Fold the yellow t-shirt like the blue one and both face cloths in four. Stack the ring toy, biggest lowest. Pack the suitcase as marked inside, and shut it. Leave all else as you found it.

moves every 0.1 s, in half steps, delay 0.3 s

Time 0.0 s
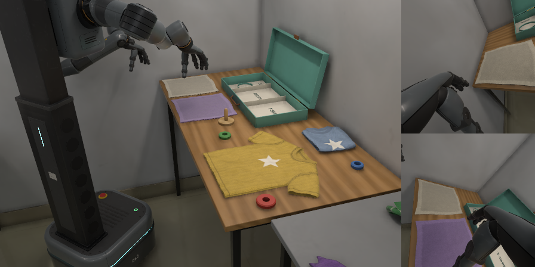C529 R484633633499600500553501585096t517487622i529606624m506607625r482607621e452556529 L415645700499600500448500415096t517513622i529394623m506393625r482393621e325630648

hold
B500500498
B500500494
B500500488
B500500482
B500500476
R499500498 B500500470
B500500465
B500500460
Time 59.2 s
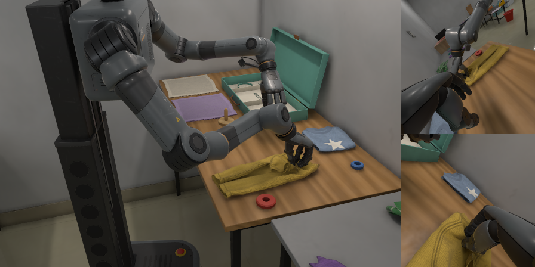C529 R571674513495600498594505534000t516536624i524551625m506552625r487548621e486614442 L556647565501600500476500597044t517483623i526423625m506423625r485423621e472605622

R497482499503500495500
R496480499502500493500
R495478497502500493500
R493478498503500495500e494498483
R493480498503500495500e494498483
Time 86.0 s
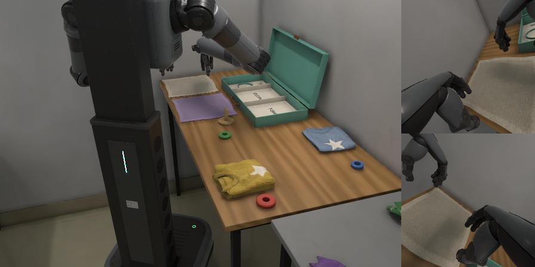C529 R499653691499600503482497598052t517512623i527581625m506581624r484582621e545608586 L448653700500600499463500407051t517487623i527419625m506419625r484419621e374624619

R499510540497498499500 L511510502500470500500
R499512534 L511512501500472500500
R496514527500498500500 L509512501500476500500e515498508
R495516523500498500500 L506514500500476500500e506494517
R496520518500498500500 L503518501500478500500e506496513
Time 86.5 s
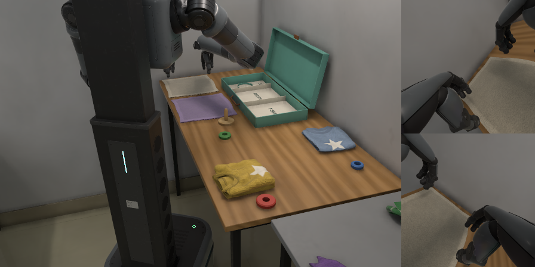C529 R500656704500600500480500598052t517512623i527581625m506581624r484582621e540606597 L452656701500600500491500400051t517487623i527419625m506419625r484419621e384626618

R497524516 L503524501500480500500e506496513
R496526514 L502528499500480500500e501494515
R497524510 L502528499501482502500e504496511
R497514505 L500518500
hold
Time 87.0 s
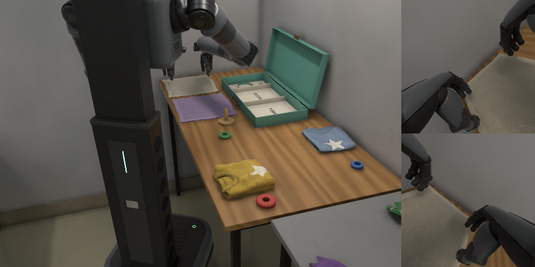C529 R499661710500600499478501598052t517512623i527581625m506581624r484582621e536605603 L453661701501600500513500401051t517487623i527419625m506419625r484419621e387625620

L500500500
R499500498
hold
hold
R499506498 L499506503
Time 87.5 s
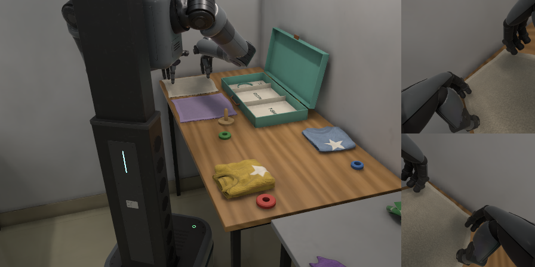C529 R499664712500600500478500598052t517512623i527581625m506581624r484582621e534606604 L454665702500600500521500402051t517487623i527419625m506419625r484419621e388625622

R501512496 L497512503
R501518496 L497516503
R499520496 L497518505
R499522496 L499520504
R499522498 L499522503
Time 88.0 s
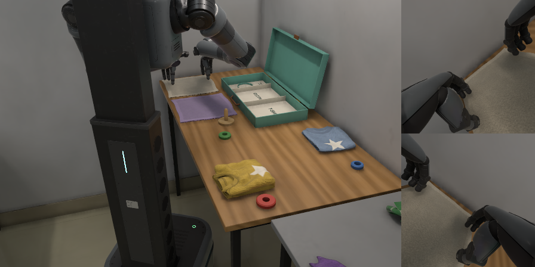C529 R499666711500600500478500598052t517512623i527581625m506581624r484582621e534606603 L453666702500600500521500402051t517487623i527419625m506419625r484419621e388625622

R500522500 L498522501
R500520500 L499520498
R502520499 L500518500
R499516498 L500514500
L500508500
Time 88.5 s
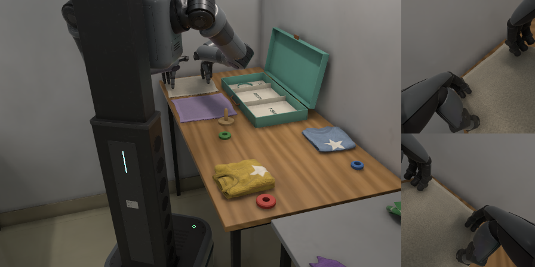C529 R498672711500600500478500598052t517512623i527581625m506581624r484582621e532608603 L453672703500600500521500402051t517487623i527419625m506419625r484419621e388625621

R500502500
hold
hold
R500504500
R500506500 Lt500501500i500499499
R500506500
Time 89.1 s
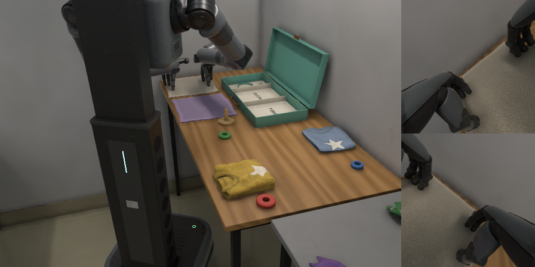C529 R498675710500600500478500598052t517512623i527581625m506581624r484582621e531609603 L453674703500600501521501402051t517487623i527420625m506419625r484419621e388625621

hold
Lt499501500
hold
Rt500503500i500497500m500497500r500497500 Lt500497500i500503500m500503500r500503500
Rt500506500i500495500m500495500r500495500 Lt500495500i499505501m500505500r500505500
Rr500495500
Ri500495500m500495500r500495500 Lt500495500i500505500m500505500r500505500
Rt500504500i500495500m500495500r500494500 Lt500496500i500505500m500505500r500505500
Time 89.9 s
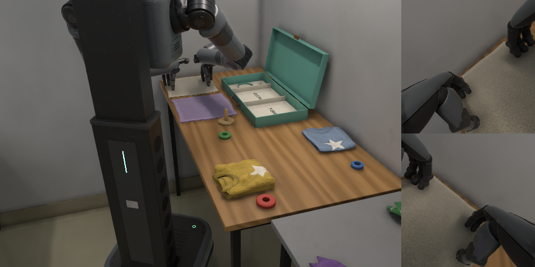C529 R498675710500600500478500598051t517513623i527580625m506580624r484580621e531609603 L453674703500600501521501402050t517487623i527420624m506420624r485421621e388625621

Rt500504500i500495500r500494500 Lt500496500i500505500m500505500r500505500
Rt500504500i500495500m500495500r501494500 Lt500496500i500505500m500505500r500504500
Rt500504500i500495500m500496500r501494500 Lt500496500i500505500m500505500r500504500
Rt500505500i500495500m500496500r501494500 Lt500496500i499505500m500505500r500504500
Rt500505500i499495500m500496500r501494500 Lt500495500i500505500m500504500r500504500
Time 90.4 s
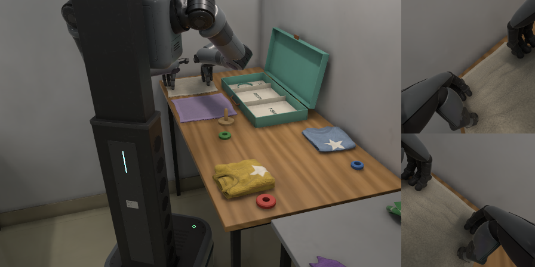C529 R498675710500600500478500598039t517518624i526573625m506573624r485571621e531609603 L453674703500600501521501402037t517481624i526427625m506427624r485429621e388625621

Rt500505500i499494500m500496500r501494500 Lt500495500i499506500m500504500r500504500
Rt500505500i499494500m500496500r501494500 Lt500495500i499506500m500504500r500504500
Rt500506500i499494500m500496501r501494499 Lt500495500i499506500m500504501r500504500
Rt500506500i499494500m500496501r501494499 Lt500495500i499506500m500504501r500504500
Rt500506500i499493500m500495500r501494500 Lt500495500i499506500m500505500r500504500
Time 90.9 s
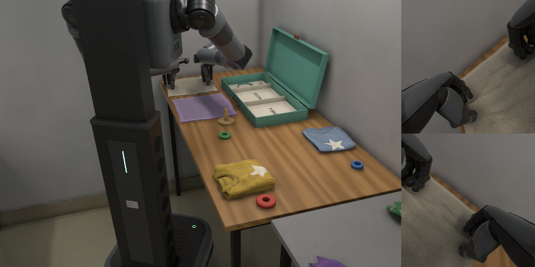C529 R498675710500600500478500598027t516522624i525566625m506566624r486562621e531609603 L453674703500600501521501402024t517475624i525434625m506434624r486435621e388625621

Rt501506500i499493500m500494500 Lt500494500i499507500m500506500r500504500
Rt501507499i499493499m500494499r500495500 Lt500494500i499507500m500506500r500504500
Rt500507500i499492499m500494500r501494500 Lt500494500i499508499m500505500r500504500
Rt500506500i499493499m500495500 Lt500494500i499508499m500506500r500505500
Rt500506500i499493499m500495500 Lt500493499i499507498m500506499r500505500
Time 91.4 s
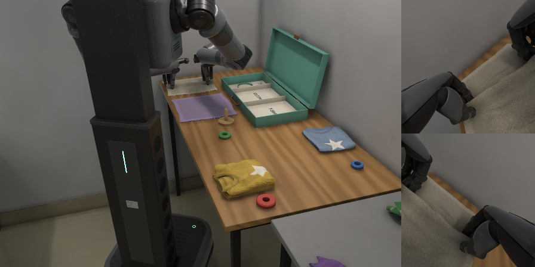C529 R498675710500600500478500598012t517530624i524557626m506559625r487553621e531609603 L453674703500600501521501402009t517468624i524443626m506442625r486441621e388625621

Rt500502499m500494499 Lt500497499i500504499m500507499r500505500
Ri500496499m500494499 Lm500507499r500505500
Rt500506499m500498499 Lt501486496i499508497m500504498r500505500
Rt502521494i499490496m500496497 Lt503471490i499516494m500506496
Rt504534486i499482492m500492495 Lt505459481i498523489m500510493
